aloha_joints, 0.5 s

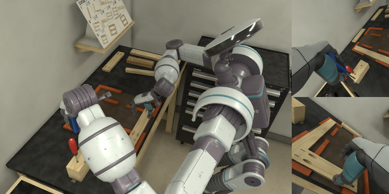R joints 99 31 -89 138 36 -102 97, 504 34 83, 0 0 -100, 100 6 0, 69, tips 22 13 153, 30 103 155, 5 103 154. L joints 65 84 -4 112 96 -86 3, 575 487 404, 0 0 -100, -92 39 0, 36, tips 22 -30 153, 29 -86 155, 6 -86 154. Torso joints 443. Base. Camera 74 999 1154, 29 -69 -66, -91 -41 3
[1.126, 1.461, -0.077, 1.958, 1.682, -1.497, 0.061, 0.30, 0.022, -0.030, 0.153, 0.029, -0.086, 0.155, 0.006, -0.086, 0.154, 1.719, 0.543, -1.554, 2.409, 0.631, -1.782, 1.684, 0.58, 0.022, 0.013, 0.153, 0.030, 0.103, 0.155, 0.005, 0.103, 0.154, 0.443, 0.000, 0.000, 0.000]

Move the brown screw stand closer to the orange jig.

[1.135, 1.460, -0.082, 1.958, 1.677, -1.504, 0.060, 0.17, 0.025, -0.064, 0.142, 0.029, -0.063, 0.148, 0.006, -0.074, 0.151, 1.783, 0.855, -1.531, 2.293, 0.762, -1.270, 1.150, 0.58, 0.022, 0.013, 0.153, 0.030, 0.103, 0.155, 0.005, 0.103, 0.154, 0.443, 0.000, 0.000, 0.000]
